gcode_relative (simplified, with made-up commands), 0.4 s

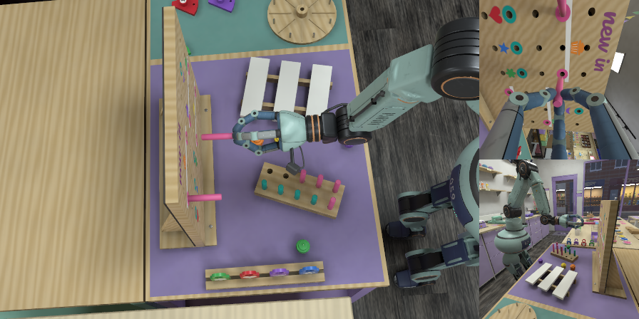R 612 -116 299, 100 -2 -7, 5 -51 86, 7, tips 0 -13 144, 9 5 144, -9 6 144. Base. Camera 573 342 1368, 3 -35 -94, -100 6 -6

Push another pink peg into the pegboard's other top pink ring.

G91 G1 X11.1 Y0.6 Z1.2 A-0.2 B-2.5 C0.9 S13.8
